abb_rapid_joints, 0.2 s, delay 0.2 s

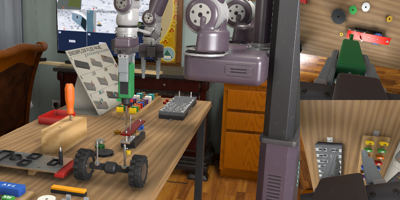R joints -3 15 43 99 0 23 -112, 393 -170 185, 0 0 -100, 91 41 0, 46. L joints 0 -3 40 120 -1 23 11, 310 188 239, 0 1 -100, 16 -99 -1, 46. Torso joints 832. Base. Camera -306 1345 461, 41 -89 -22, -91 -42 2
T_ROB_R: MoveAbsJ [-3.1,14.8,43.2,98.8,0.5,23.0,-111.8], vmax, fine, tool0;
T_ROB_R: g_MoveTo 45.8;
T_ROB_L: MoveAbsJ [-0.4,-3.2,40.4,120.4,-0.9,22.6,10.6], vmax, fine, tool0;
T_ROB_L: g_MoveTo 46.2;
Set_torso [832.4];
Set_base [0.0,0.0,0.0];

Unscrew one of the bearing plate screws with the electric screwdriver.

T_ROB_R: MoveAbsJ [-3.1,14.8,43.1,98.8,0.5,23.1,-111.8], vmax, fine, tool0;
T_ROB_L: MoveAbsJ [-0.1,-3.4,40.3,120.5,-0.4,22.6,9.9], vmax, fine, tool0;
T_ROB_L: g_MoveTo 36.0;
Set_base [-0.1,0.0,0.0];
